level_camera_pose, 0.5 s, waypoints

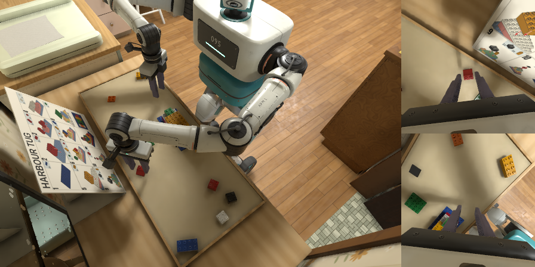R -158 724 675, 0 100 -1, 37 1 93, 42. L -199 763 341, 0 100 0, -97 0 25, 42. Base. Camera 816, 2 84 54, 100 -2 0
R460681419500600499537501593042 L450691335500600500403500525042 B500500500

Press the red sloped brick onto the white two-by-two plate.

R437688456500600500485500599042
